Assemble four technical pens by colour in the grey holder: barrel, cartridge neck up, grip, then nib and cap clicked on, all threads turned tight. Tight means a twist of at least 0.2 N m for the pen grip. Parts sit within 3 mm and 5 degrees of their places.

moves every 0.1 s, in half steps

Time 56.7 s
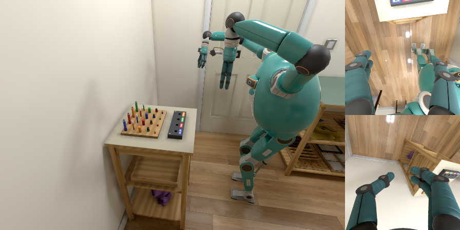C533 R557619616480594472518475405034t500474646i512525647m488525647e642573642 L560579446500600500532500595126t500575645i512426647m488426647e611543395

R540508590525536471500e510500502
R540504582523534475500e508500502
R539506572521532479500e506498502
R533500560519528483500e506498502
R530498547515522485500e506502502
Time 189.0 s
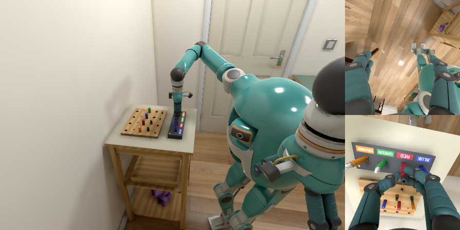C533 R505640467499600499496499400006t500488645i512511647m488512646e542567532 L549579298500600500475500597126t500575645i512426647m488426647e619542283

R500500500500526500500t500506498i500496499
hold
hold
R500500500500494500500t500505498i500496499m500496499
R500500500500482500500t500502499i500499499m500499499
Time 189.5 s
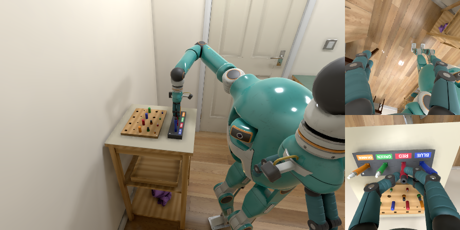C533 R505640467499600500486499401007t500487646i512511647m488512646e542567532 L549579298500600500475500597126t500575645i512426647m488426647e619542283

R498500500500442500500t500499500i500501500m500501500
R496500500500404500500t500498500i500502500m500502500
R496500498500386500500t500497500i500503500m500504500
R496500498500382500500t500497500
R496500496500382502500m500502500
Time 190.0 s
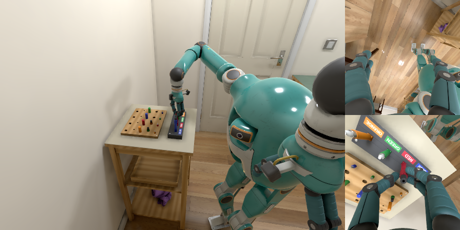C533 R504640467499600499564500423013t500484646i512515647m488515646e541568531 L549579298500600500475500597126t500575645i512426647m488426647e619542283

R498500496500382500500i500502500
R500500496500380500500
R500500496500380500500
R502502494500380500500
R502500494500382500500
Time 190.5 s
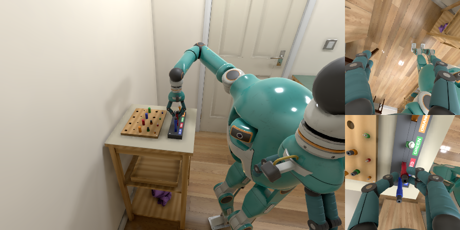C533 R504640466500600499598500521016t500483646i512516647m488516646e540569531 L549579298500600500475500597126t500575645i512426647m488426647e619542283

R502500496500382500500
R504500498500382500500e500496500
R504500498500380500500
R504498500500380502500
R504500500500380500500
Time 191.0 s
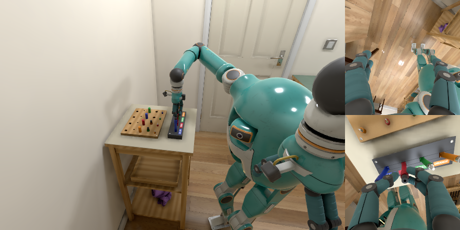C533 R505640465500600500525500597016t500483646i512516647m488516646e539569531 L549579298500600500475500597126t500575645i512426647m488426647e619543283

R504500502500382500500
R504500502500380500500
R504500504500380500500
R504500504500382500500
R502500502500382500500
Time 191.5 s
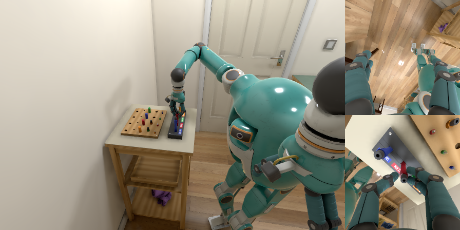C533 R506640466500600500426499567016t500483646i512516647m488516646e540569531 L549579298500600500475500597126t500575645i512426647m488426647e619543283

R502500504500380500500
R500500504500380500500
R498498504500380500500
R498500504500382500500e506490500
R498498504500380500500
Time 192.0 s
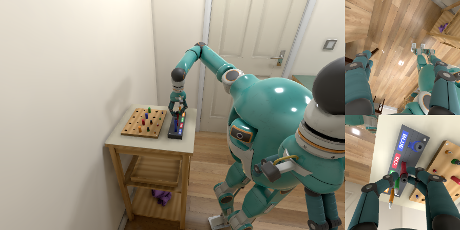C533 R506640467499600500406499465016t500483646i512516647m488516646e541568532 L549579298500600500475500597126t500575645i512426647m488426647e619543283

R496498502500388500500
R498500502500430500500
R500500500500474500500
hold
hold
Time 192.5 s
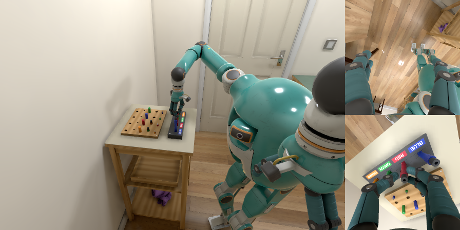C533 R506639467499600500438499422016t500483646i512516647m488516646e542567532 L549579298500600500475500597126t500575645i512426647m488426647e619543283

Rt500502499i500498499
R500500500500502500500t500506499i500494499m500495500
R500500500500506500500t500505500
R500500500500512500500t500504500i500495500
R500500500500518500500t500501500i500499500m500499500
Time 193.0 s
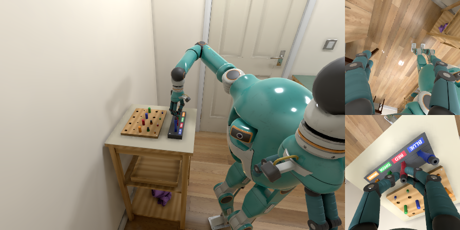C533 R506639467499600500433499426009t500487646i512512647m488513647e542567532 L549579298500600500475500597126t500575645i512426647m488426647e619543283

R500502500500530500500t500504498i500498499m500498499
R502502498500548500500t500507497i500496498m500495498
R502502498498576500500t500508496i500494497m500493497
R502500498498600500500
R502500498500610500500t500507497i500494498
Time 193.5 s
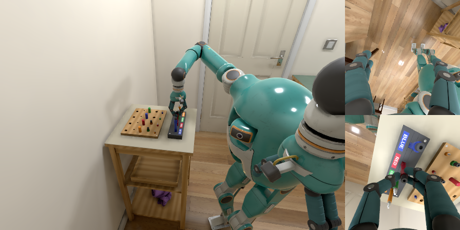C533 R506639467499600500402499481006t500488645i512512646m488512646e542567532 L549579298500600500475500597126t500575645i512426647m488426647e619543283

R500500496500614498500
R500500496500614498500
R500500496500614500500
R498500496500616500500
R498500496500614500500
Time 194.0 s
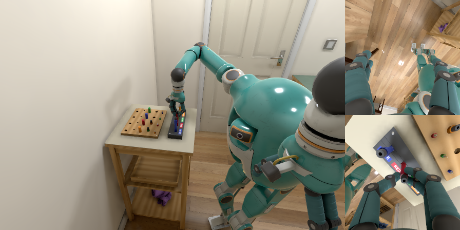C533 R506639466500600500436500577006t500488645i512512646m488512646e540568531 L549579298500600500475500597126t500575645i512426647m488426647e619543283

R498502498500614500500
R498502498500612500500
R496500498500614500500e496498498
R496500500500614500500
R496500500500616500500
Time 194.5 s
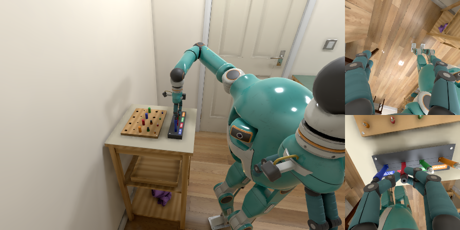C533 R505640465500600500534500594006t500488645i512512646m488512646e539569531 L549579298500600500475500597126t500575645i512426647m488426647e619542283

R496502502500614498500
R496500502500614500500
R496500502500614500500
R498500504500614500500
R498500504500614500500
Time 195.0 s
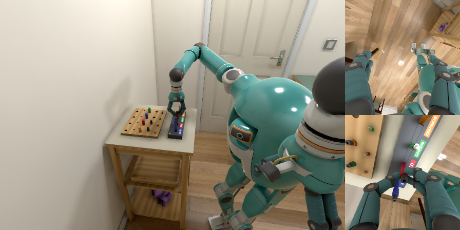C533 R504640466500600499599500517006t500488645i512512646m488512646e539569531 L549579298500600500475500597126t500575645i512426647m488426647e619542283

R500500504500616500500
R500500504500614500500
R500500504500614500500
R502500502500614500500
R502502502500614500500e506492502
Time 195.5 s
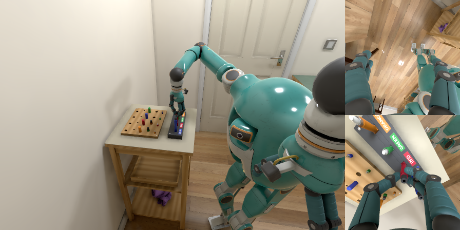C533 R504640467499600499563500423006t500488645i512512646m488512646e541568532 L549579298500600500475500597126t500575645i512426647m488426647e619542283

R502502502500614500500
R502500502500614500500
R504500502500606500500
R502500502500568500500
hold
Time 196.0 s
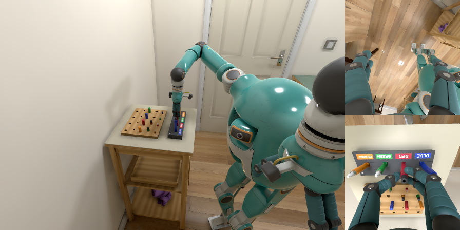C533 R505640467499600499486499401006t500488645i512512646m488512646e542567532 L549579298500600500475500597126t500575645i512426647m488426647e619542283

hold
R500500500500500500500
hold
Rt500505498i500495498m500495498
R500500500500496500500t500502499i500498499m500498499
R500500502500494500500t500499500i500501500m500501500
R498500502500492500500t500498500i500502500m500502500
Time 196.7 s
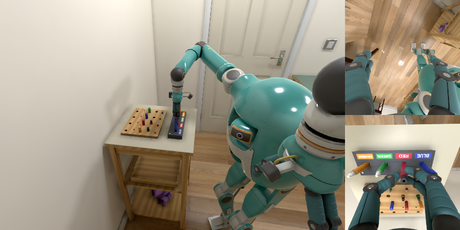C533 R505640468499600499488499401009t500487645i512513646m488513646e542567532 L549579298500600500475500597126t500575645i512426647m488426647e619542283

R498500500500482500500t500497500i500504500m500503500
R498500498500446500500t500497500m500503500
R496500498500410500500i500503500m500503500
R496500498500392500500t500498500i500502500
R498500498500390500500t500498500m500502500
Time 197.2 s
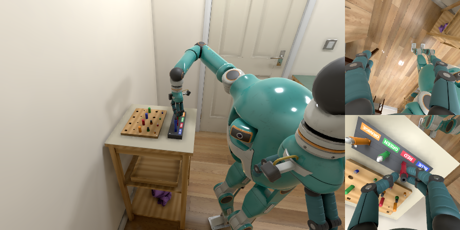C533 R504640467499600499554500416016t500483645i512516646m488516646e541568532 L549579298500600500475500597126t500575645i512426647m488426647e619542283

R498500496500388500500
R498500496500388502500
R500500496500388502500
R500500496500388500500i500501500e494498496
R502500494500386500500
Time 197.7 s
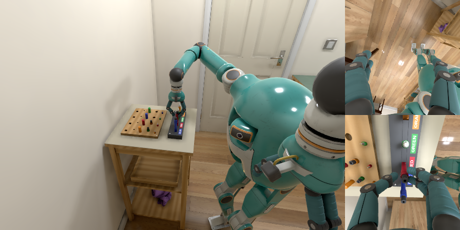C533 R504640466500600499600500503018t500482645i512517646m488517646e540568531 L549579298500600500475500597126t500575645i512426647m488426647e619542283

R502500494500388500500
R504502496500388500500
R502500498500388500500
R504500500500388500500
R504500500500388500500
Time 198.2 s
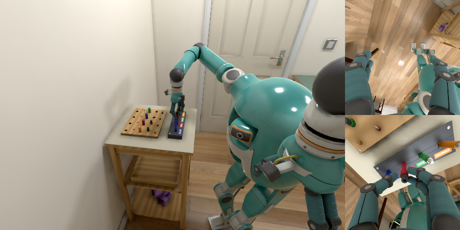C533 R505640465500600499548500587018t500482645i512518646m488517646e539569531 L549579298500600500475500597126t500575645i512426647m488426647e619542283

R504500500500388500500
R504500500500388500500
R504500500500388498500e500494500
R502500502502388494500
R500500500509392484500
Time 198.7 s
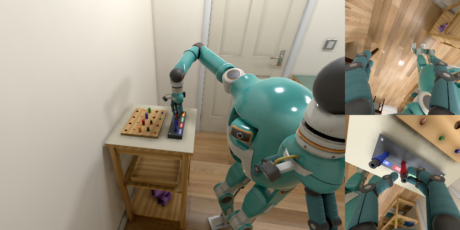C533 R506640466503600503450499587018t500482645i512518646m488517646e538569530 L549579298500600500475500597126t500575645i512426647m488426647e619542283

R500502498521394473500
R498502496531396473500
R498502496535398480500e419532440
R502504496539398486500
R504502496540402494500e437508435
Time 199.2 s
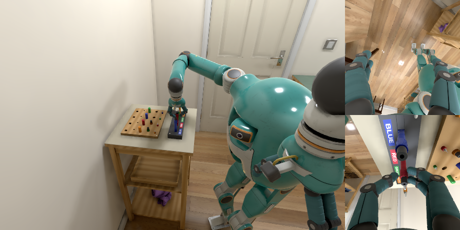C533 R506640466502592540400499508018t500482645i512518646m488517646e519578518 L549579298500600500475500597126t500575645i512426647m488426647e619542283

R504502498530428499500e460490454
R502500500516460501500e483480475
R502502500506482500500
R500500500502494500500e498486496
Re498490494
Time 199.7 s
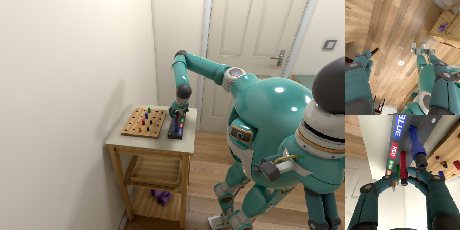C533 R506640466489587549402499480018t500482645i512518646m488517646e513575511 L549579298500600500475500597126t500575645i512426647m488426647e619542283

R500500500500500500500
hold
hold
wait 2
R500498500500502500500t500504500i500496500m500496500
R500498500500506500500
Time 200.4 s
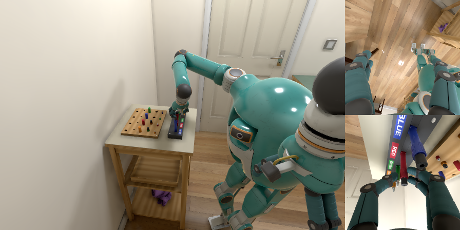C533 R506640466490587549402499481017t500483645i512517646m488517646e513574511 L549579298500600500475500597126t500575645i512426647m488426647e619543283

R498500500500512500500i500496500m500496500e498494496
R498502500500520500500t500504500i500496500m500496500
R498502498500536500500t500499500i500501500m500496500
R498502500500554500500i500501500m500495500
R494502500500576500500t500513494i500490496m500490496
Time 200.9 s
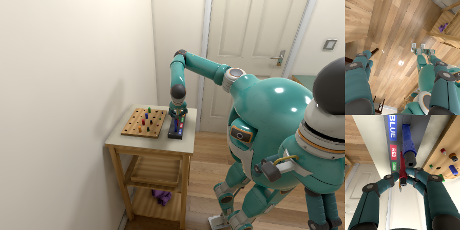C533 R506640466503587550400499508012t500485645i512515646m488512647e512574509 L549579298500600500475500597126t500575645i512426647m488426647e619543283

R494502500500598500500t500527486i500479491m500482491
R494500500500608500500t500527486i500479491m500483491e511496513
R494500502500608500500i500478491
R494500504500608500500t500525485i500476489m500483491
R496500506500610500500t500524486
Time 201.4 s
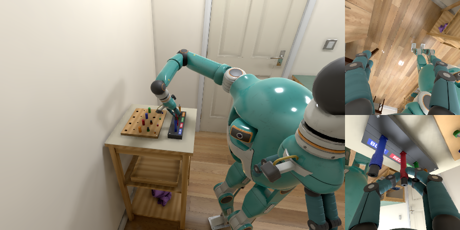C533 R505640465543587525450500587005t500489644i512514646m488509645e516574514 L549579298500600500475500597126t500575645i512426647m488426647e619542283

R496500508500610500500t500523487i500477490m500484492
R498500508500608500500
R500500508500608500500
R500500508500610500500
R502500508500610500500
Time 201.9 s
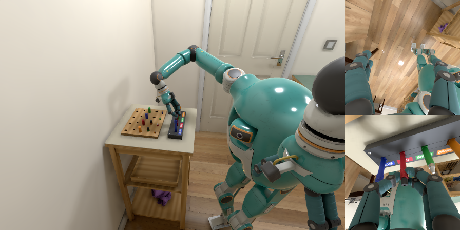C533 R504640466543587476548500588005t500490644i512514646m488509645e533571528 L549579298500600500475500597126t500575645i512426647m488426647e619542283

R504500506498606500500
R504500504498590500500
R502500504498574498500t500524486i500476489m500483491
R502500502498560498500t500528482i500474487m500480489
R502500502500550500500t500531479i500472485m500478487
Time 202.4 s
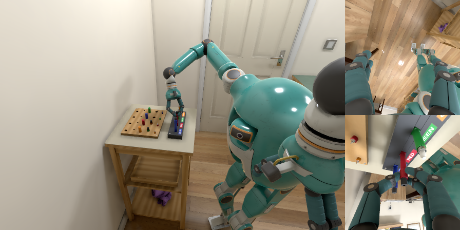C533 R504641466514586451596500528005t500489644i512513645m488508645e553564535 L549579298500600500475500597126t500575645i512426647m488426647e619542283

R502500502500540500500t500533478i500471485m500477487e538492508
R502500502498532500500
R500500502498518500500
hold
R500500500
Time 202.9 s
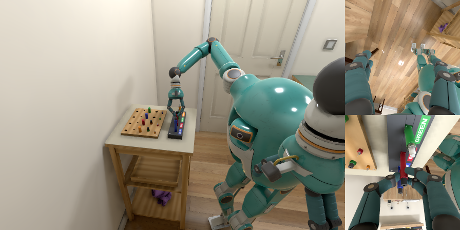C533 R504641467503586450600500506004t500489644i512513645m488508645e559563536 L549579298500600500475500597126t500575645i512426647m488426647e619542283

hold
R500500500500504502500
R502498502500516502500
R502498502498528500500
R500500502498524500500
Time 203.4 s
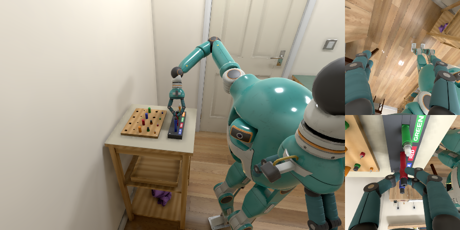C533 R504641467497586450600500494004t500489644i512513645m488508645e562562536 L549579298500600500475500597126t500575645i512426647m488426647e619542283

hold
hold
R500500502498516500500
R502498502498530502500
R502498502498524502500
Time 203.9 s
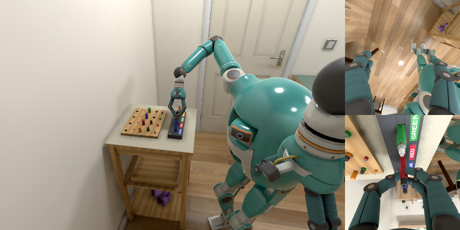C533 R505641467490586451598500480004t500489644i512513645m488508645e565560536 L549579298500600500475500597126t500575645i512426647m488426647e619542283

hold
hold
R500498502500516500500
R502498502500530500500e524494501
R502498502498536502500
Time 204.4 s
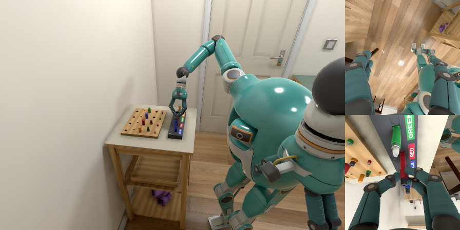C533 R505641467484587453594500467004t500489644i512513645m488508645e567559536 L549579298500600500475500597126t500575645i512426647m488426647e619542283

R500498502498534502500
R500498502498522502500
Rt500533477m500480488
hold
hold
R500500504t500518491i500484494m500489495
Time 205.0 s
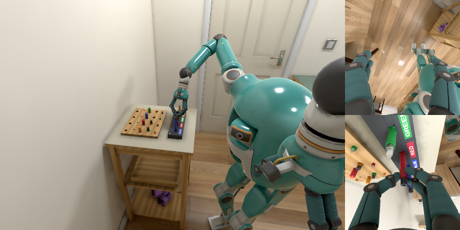C533 R505641467478586455590500456004t500489644i512513645m488507645e570558536 L549579298500600500475500597126t500575645i512426647m488426647e619542283

Rt500500501i500499500m500499500
R500502504t500499500i500501500m500501500
R500502502t500498499i500503500m500502499
Rt500498499i500505501m500502499
R500498500t500493499i500510501m500510500
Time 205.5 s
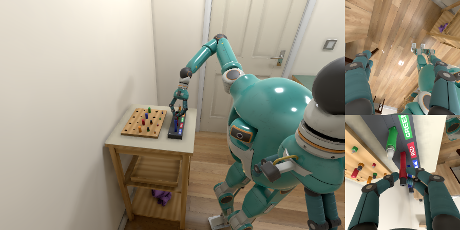C533 R505641467477586454589500455012t500484645i512516645m488511645e570558536 L549579298500600500475500597126t500575645i512426647m488426647e619542283

R500486500t500487500i500514501m500517501
R500468498t500490501i500510501
R496446498500494502500i500504501m500508501
R488434497502482504500
R464446490505456512500
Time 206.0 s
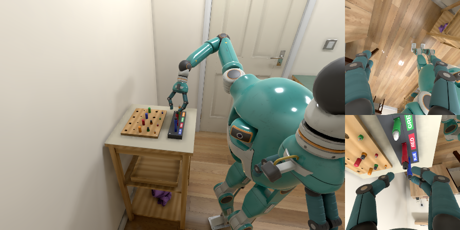C533 R503629467479586453593503464035t500474646i512526647m488526647e574557536 L549579298500600500475500597126t500575645i512426647m488426647e619542283

R441472483509428518500i500499500
R423502476515412521500
R415520474521404523500
R415530472527402523500
R417534472531402523500e366538448
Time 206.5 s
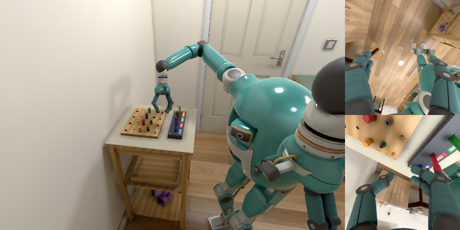C533 R482631461500592461586520547035t500473646i512526647m488526647e543566532 L549579298500600500475500597126t500575645i512426647m488426647e619542283

R419538472537406522500e373532432
R423542472543408522500e385530423
R435556473547410520500e400528417
R449564480547420518500e421528424
R470558489533446514500
